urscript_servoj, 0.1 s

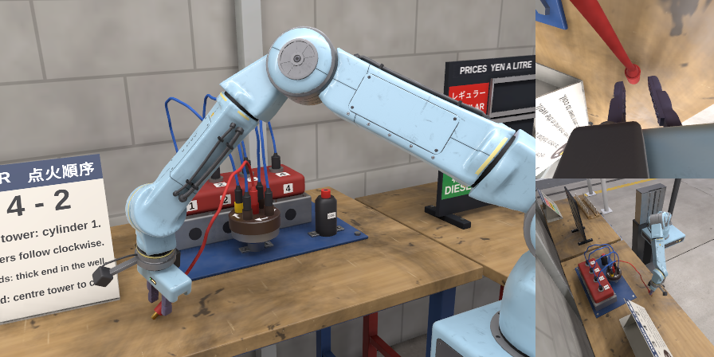R joints 52 57 21 85 141 -42 -16, 534 -426 41, 7 -27 -96, -40 88 -27, 30. Torso joints 541. Base. Camera 615 355 489, -36 -89 -29, -92 38 -4
servoj([0.9029, 1.0031, 0.3695, 1.4768, 2.4695, -0.7251, -0.2731])
rq_move(150)
set_torso([0.541])
set_base([0.000, 0.000, 0.0000])

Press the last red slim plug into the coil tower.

servoj([0.9142, 1.0159, 0.3565, 1.4870, 2.4431, -0.6968, -0.2768])
